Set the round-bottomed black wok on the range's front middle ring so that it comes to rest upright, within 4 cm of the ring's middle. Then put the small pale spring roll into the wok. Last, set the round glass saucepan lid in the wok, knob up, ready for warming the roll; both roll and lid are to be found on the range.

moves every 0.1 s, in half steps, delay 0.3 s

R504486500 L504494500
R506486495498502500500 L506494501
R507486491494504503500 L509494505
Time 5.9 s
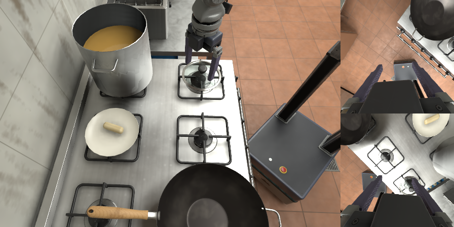C560 R525625360500600500432500574080e552561368 L609624254500600500432500574080e632561269

R510484481488510503500 L515494513
R513484473482516506500 L522492520
R516480462478522506500 L531492527
R520478456474524505500 L535494531
R521474452470524503500 L533494529
R521470452468526503500 L528494523
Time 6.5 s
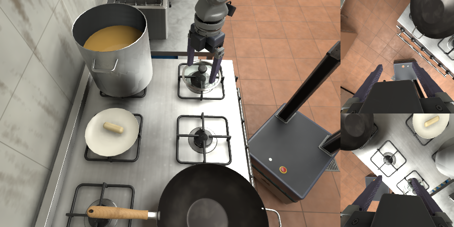C560 R526625357498600493437504578080e554561370 L611624256500600500432500573080e635561271

R521468452468526503500 L522494518
R521466452470526501500 L517494510
R523462451470524499500 L511494505
R521460452468524497500 L506494501
R522456454468524497500
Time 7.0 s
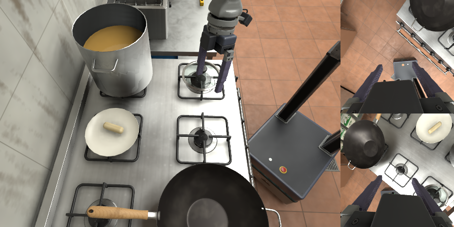C560 R530622345491595470455523586080e563561372 L618624262500600500432500573080e641561278

R522454454468524497500
R524452453467522495500
R524450453467522493500
R524448453467522491500
R524444453467520491500
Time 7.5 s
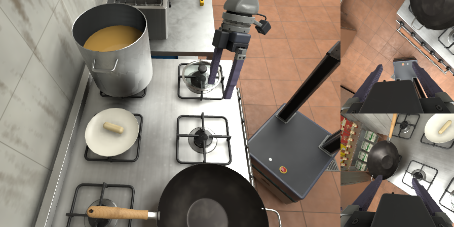C560 R535614332483583446476549584080e574561375 L619624263500600500432500573080e642561279

R524442455467520491500
R524440455467518489500
R524440455467518487500
R524438457467516487500
R522442462471514489500
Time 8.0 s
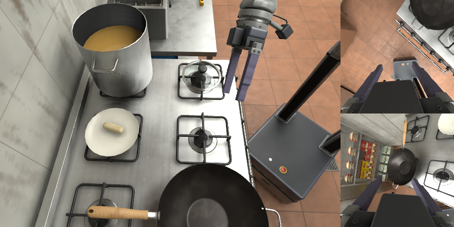C560 R540604321478566429495572569080e582561375 L619624263500600500432500573080e642561279

R521448468475510490500
R516458476481508492500
R512466483485506493500
R509476489
hold
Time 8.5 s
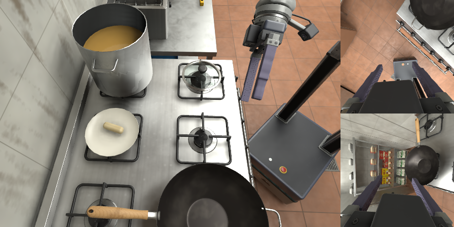C560 R545593311474549417510587548080e588561373 L619624263500600500432500573080e642561279

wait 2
R504488500500500500500
hold
R504494500 L504498500
R504500500e474512501 L504506500e476512498
R504510500e474520501 L504514500e476520498
R502518500e474530501 L502524500e476530498
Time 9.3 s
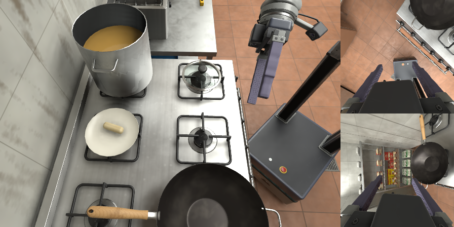C560 R546591309474546415514589543080e589561373 L619624263500600500432500573080e642561279

R502526500e474538501 L502532500e476538498
R504534500e476544498 L504540500e476544498
R504540500e476546498 L504546500e478546500
R504548500e476548496 L504552500e478548498
R504552500e473548495 L502556500e476548498
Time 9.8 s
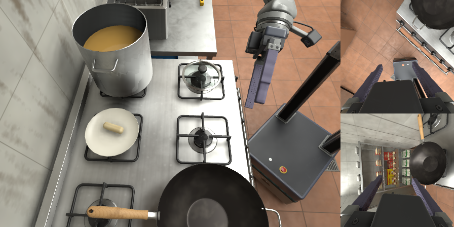C560 R546596309474546415513589543080e588567373 L619630263500600500432500573080e642567279

R504548500e476548496 L502556500e476548498
R504542500e476548498 L504554500e478548498
R504542500e476548498 L504556500e478548498
R504542500e476548498 L504556500e478548498
R504542500e476548498 L504554500e478548498
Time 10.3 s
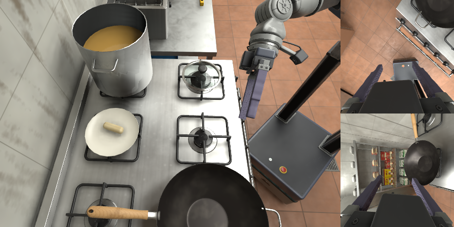C560 R546611310474547416514588545080e588581373 L619643263500600500432500573080e642581279

R504542500e476548498 L504554500e478548498
R504542500e476548498 L502554500e478548498
R502542500e476548498 L502556500e478548498
R502542500e476548498 L502556500e478548498
R504542500e478548498 L504556500e480548498
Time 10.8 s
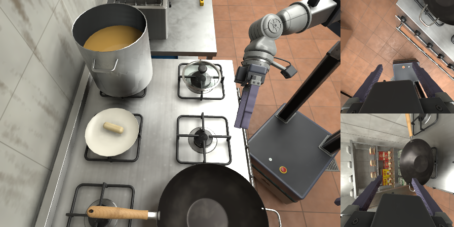C560 R546624310474547416514588545080e588594373 L619656263500600500432500573080e642594279

R504544500e478548498 L504556500e480548498
R504544500e478548498 L504556500e480548498
R504542500e478548498 L502556500e478548498
R504542500e478548498 L502556500e478548498
R502542500e478548498 L502556500e480548498
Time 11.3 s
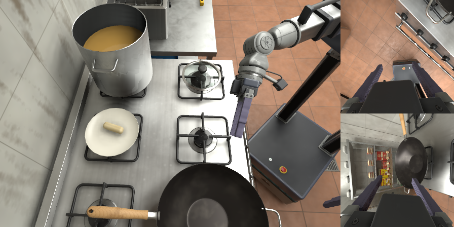C560 R546636310474547416514588545080e588606373 L619668263500600500432500573080e642606279

R502542500e478548498 L504554500e480548498
R502544500e478548498 L504556500e480548498
R504544500e480548498 L504556500e480548498
R504542500e480548498 L502556500e480548498
R504540500e480548498 L502554500e480548498
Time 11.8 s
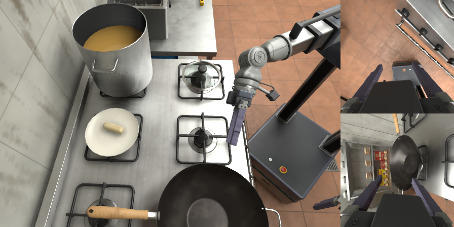C560 R546649310474547416514588545080e588619373 L619681263500600500432500573080e642619279

R502542500e480548498 L502554500e480548498
R502542500e480548498 L502554500e480548498
R504544500e480548498 L502556500e480548500
R504540500e480548500 L504554500e482548500
R504534500e480548502 L504546500e482548500
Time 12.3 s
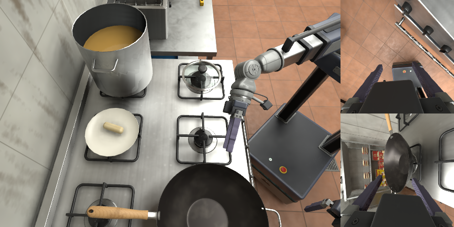C560 R546660310474547416514588545080e588629373 L619692263500600500432500573080e642629279

R502526500e480544502 L504538500e482544498
R502516500e480532502 L502526500e482532498
R502506500e480518500 L502512500e482518498
hold
hold
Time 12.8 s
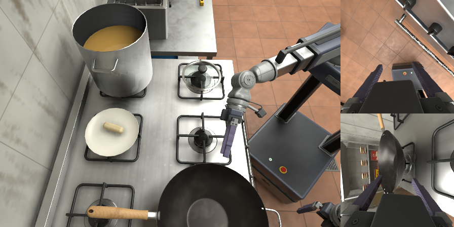C560 R546672309474546415514589544080e588643373 L619705263500600500432500573080e642643279

hold
R501494492502500500500
R500500482506500499500
R497512466512500497500
R493520454516500494500
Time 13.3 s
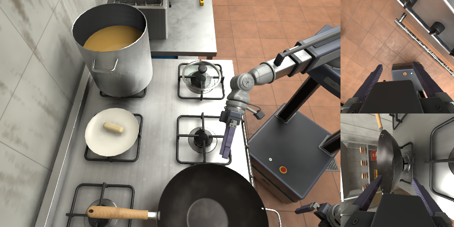C560 R546674309474546415514589544080e588643373 L619707263500600500432500573080e641643279

R488530443522500494500
R488536439525500493500
R488536443525500493500
R490530455523500494500
R493520467518500494500
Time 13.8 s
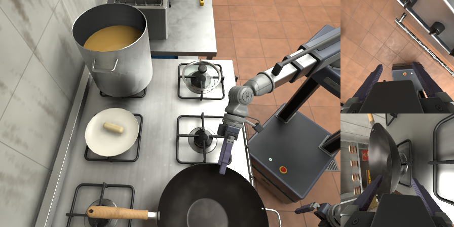C560 R544681299476557422517582555080e584643363 L619707263500600500432500573080e641643279

R495512474514500495470
R498506482510500497500
R499500488508500497500
hold
R502490498
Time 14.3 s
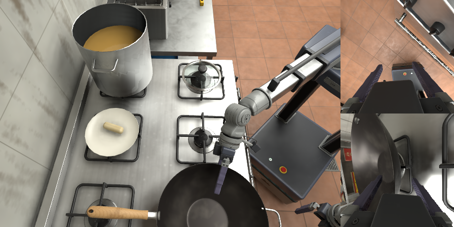C560 R541689289479570432521571567080e578643347 L619707263500600500432500573080e641643279

hold
R504488500500500500460
R504488500500500500460
R504488500500500500460
R502488500500500502466
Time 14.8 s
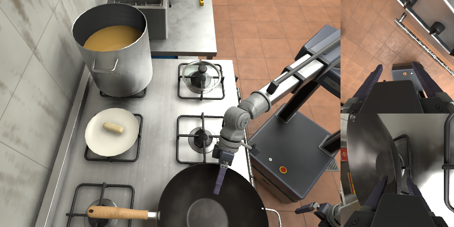C560 R540690288480572434521569569042e576643344 L619707263500600500432500573080e641643279

hold
hold
hold
L504494500
R502480500
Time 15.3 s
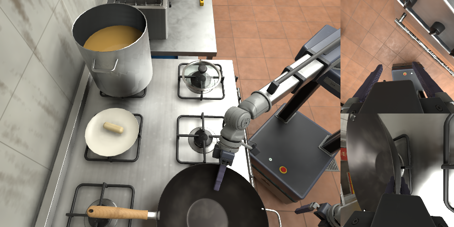C560 R541690288480573434521569570012e577643344 L619707263500600500432500573080e641643279

R502476498492500503500
R502468498488500503500
R502458496482500506500
R502446496477502508500
R502438498473502511500
R504432498471500511500
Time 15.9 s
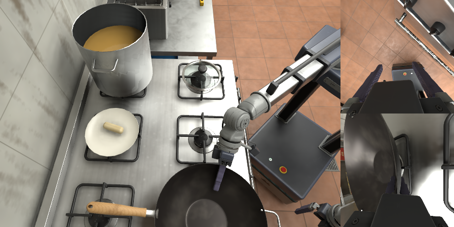C560 R540691288480573434522569569011e576644344 L619707263500600500432500573080e642644279

R502430498469500511500
R502432498471500511500
R502438498475500511500
R504448498481500508500
R504452500485500508500
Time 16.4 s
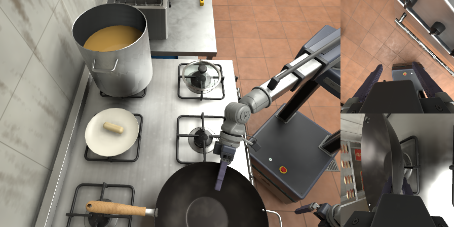C560 R540682287477558422518581556022e579644350 L619707263500600500432500573080e642644279

R504458500487502507500
R504464500487502507500
R504470500488500505500
hold
R504470500
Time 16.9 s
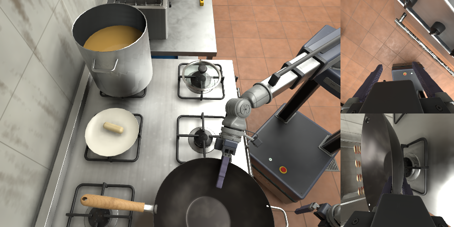C560 R540677287475550417515586548022e580644352 L619707263500600500432500573080e642644279

R504470502
R505470508489498507500
R504470518489496507500
R501472532488494505500
R499472546486494505500
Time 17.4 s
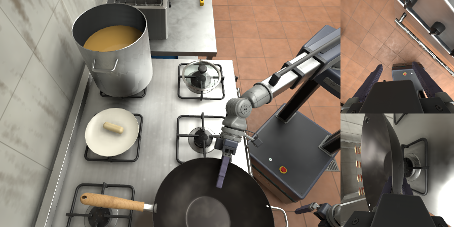C560 R540676287474550417515587548022e580644352 L619707263500600500432500573080e642644279

R496472563488490505500
R496472577489488507500
R494472585488486505500
R495472591488484505500
R493474591488484505500
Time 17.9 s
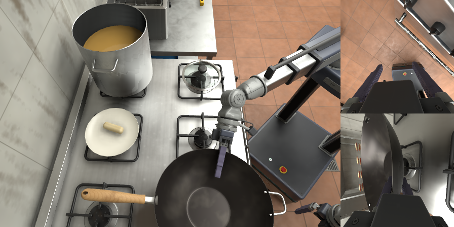C560 R539676298481549415511587548022e576644365 L619707263500600500432500573080e642644279

R493474591488484505500
R493472591488484503500
R495472591488484503500
R493470593488484503500
R493470593486482503500
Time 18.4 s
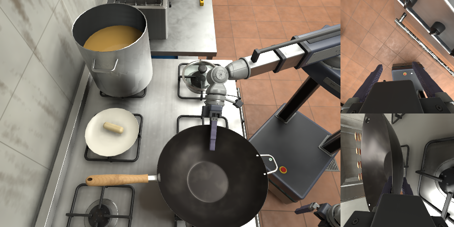C560 R537676319492549413504587549022e569644381 L619707263500600500432500573080e642644279

R493470593488482503500
R493470593488482501500
R493470593488482501500
R495472591490484501500
R496486577496486502500
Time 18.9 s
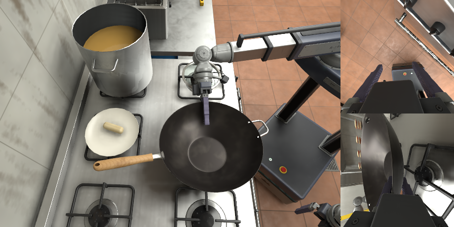C560 R534676345507549413494587548022e557644404 L619707263500600500432500573080e642644279

R498502559504490504500
R499512534510494503500
R503510514510498503500
R504504504508500503500
R504498502504500504500
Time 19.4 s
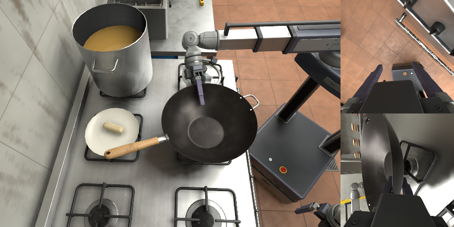C560 R532680364517555418487583554022e549644415 L619707263500600500432500573080e642644278

R502492504502500504500
R500494504502500504500
R502494502502500502500
R502488500500500500500
L502494500
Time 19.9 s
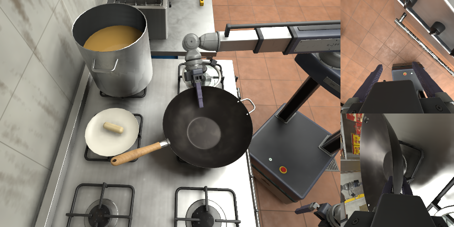C560 R532686366516565426484576563021e550644413 L619707263500600500432500573080e642644279

R504482498
hold
hold
hold
R504480498500500496529
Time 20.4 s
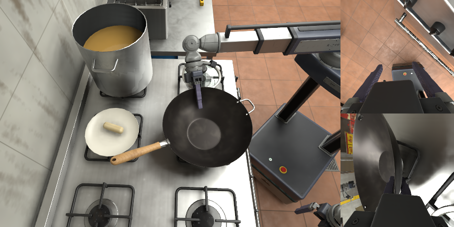C560 R532689366515569429483572567016e551644411 L619707263500600500432500573080e641644279

hold
hold
hold
hold
hold
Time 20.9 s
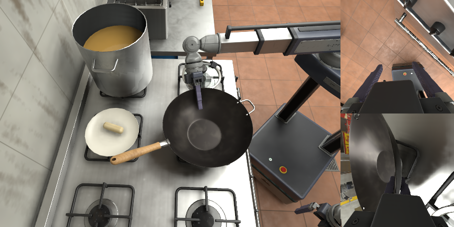C560 R532690366515570431484571569014e551644410 L619707263500600500432500573080e641644279

R500482500
hold
hold
hold
R502480504498500500535
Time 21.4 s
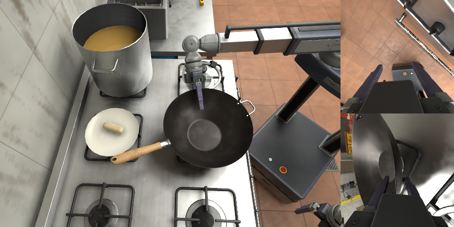C560 R532688365516569429485573567045e550644411 L619707263500600500432500573080e641644279

R499474510494500499500
R488462519488504499500
R473452527480508504500
R459448528477514510500
R446454521480522518500
R438460508486530521500
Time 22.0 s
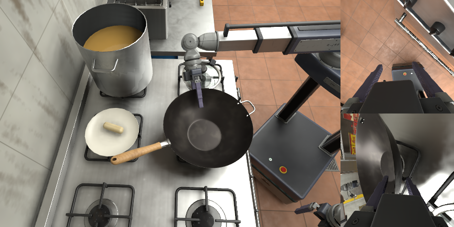C560 R531686367516565426486576564052e549644414 L619707263500600500432500573080e641644279

R433464497490532523500
R426464485492534521500
R413462474490534519500
R404458465489534515500
R395458458489534511500
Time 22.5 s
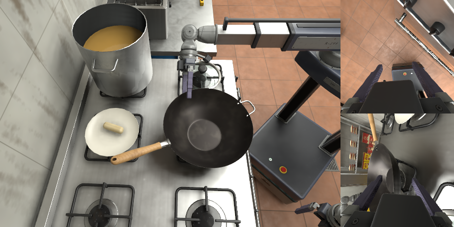C560 R515678371488553416485583554079e550643422 L619707263500600500432500573080e641643278

R393462452491532509472
R391468452492530505500
R389474457496530504500
R388482465500532504500
R389488473507534505500
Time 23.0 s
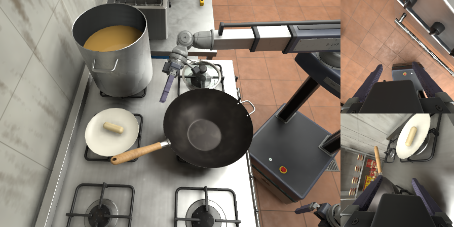C560 R489673361460544419492586551079e540643411 L619707263500600500432500573080e641643279

R389494479511536505500
R398498486517534506500
R415502490523532508500
R431504495529530509500
R449504495533526509500
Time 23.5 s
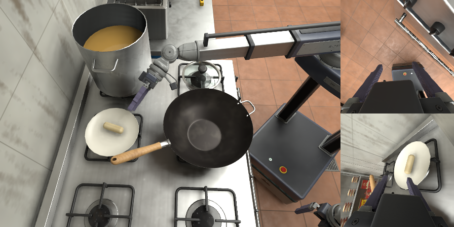C560 R463673354440544433502584554051e528643398 L619707263500600500432500573080e641643279

R463504496535522507500
R474504497537518504500
R481502496539516504500
R487500495538516502500
R494498497540516502500
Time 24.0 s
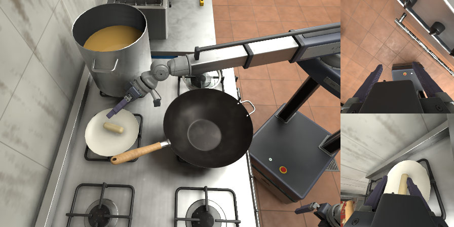C560 R446678352424552461511570571051e521643382 L619707263500600500432500573080e641643279

R498494496540514500500
R502490496540512500500
R503488494540512498500
R507486491538512498500
R507482491538512496500
